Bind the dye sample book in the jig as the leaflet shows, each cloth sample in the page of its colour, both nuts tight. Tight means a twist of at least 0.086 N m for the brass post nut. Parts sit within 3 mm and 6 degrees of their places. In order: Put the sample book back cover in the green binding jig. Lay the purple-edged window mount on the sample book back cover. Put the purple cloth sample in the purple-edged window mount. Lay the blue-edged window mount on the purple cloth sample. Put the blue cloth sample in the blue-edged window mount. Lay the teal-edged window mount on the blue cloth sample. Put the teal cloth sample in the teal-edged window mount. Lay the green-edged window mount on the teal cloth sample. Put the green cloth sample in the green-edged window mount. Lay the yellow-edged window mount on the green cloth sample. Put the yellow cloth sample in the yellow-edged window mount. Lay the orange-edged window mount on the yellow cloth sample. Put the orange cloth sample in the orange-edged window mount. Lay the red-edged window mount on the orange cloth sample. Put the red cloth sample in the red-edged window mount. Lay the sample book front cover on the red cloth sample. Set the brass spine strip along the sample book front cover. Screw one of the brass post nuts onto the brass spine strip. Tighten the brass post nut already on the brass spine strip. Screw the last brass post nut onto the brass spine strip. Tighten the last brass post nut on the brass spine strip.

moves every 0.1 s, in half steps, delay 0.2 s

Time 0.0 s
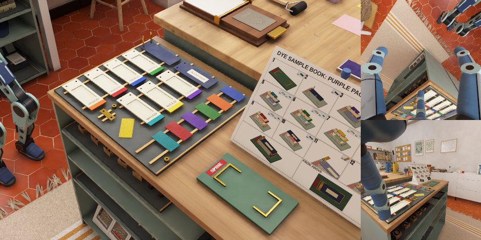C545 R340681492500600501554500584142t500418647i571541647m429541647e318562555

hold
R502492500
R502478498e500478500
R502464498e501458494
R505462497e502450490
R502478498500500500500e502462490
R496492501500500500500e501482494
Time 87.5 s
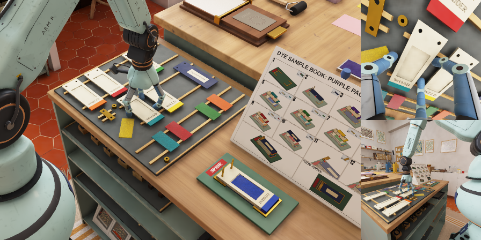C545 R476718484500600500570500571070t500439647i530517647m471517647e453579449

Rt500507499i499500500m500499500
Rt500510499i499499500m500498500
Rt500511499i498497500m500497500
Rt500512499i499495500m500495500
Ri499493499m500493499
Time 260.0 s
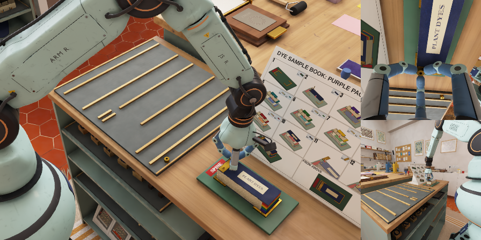C545 R538710421500600500407500464018t500482632i514508632m485508632e483581410

R500500500500476500500i501501501
R500498500500434500500m499501501
R500496500500406500500
R500496500500400500500
R500498500500398500500
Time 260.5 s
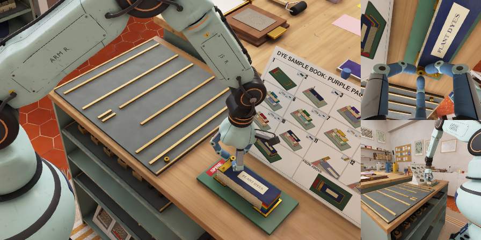C545 R538710421500600500424500435021t500481632i516509633m484509632e483580410

R500498500500398498500
R500498500500398498500
R500498500500398500500
R500500500498396500500
R500500500498396500500
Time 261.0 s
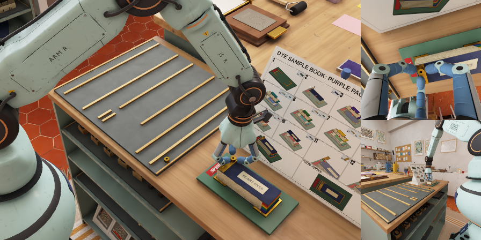C545 R538709421500600500511500401021t500481632i516509633m483509633e482580410

R500500500500396500500
R500500500500398500500
R500500500500396500500
R500500500500398500500
R500500500498398500500
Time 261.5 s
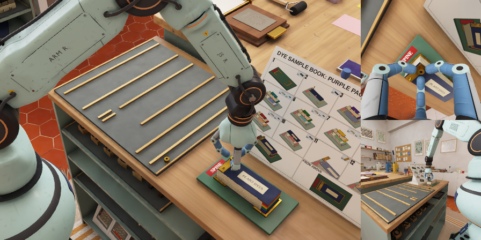C545 R538709421500600500589500455021t500481632i516509633m483509633e482580410

R500500500498398500500
R500500500500398500500
R500500500500398500500
R500500500498398500500
R500500500498398500500
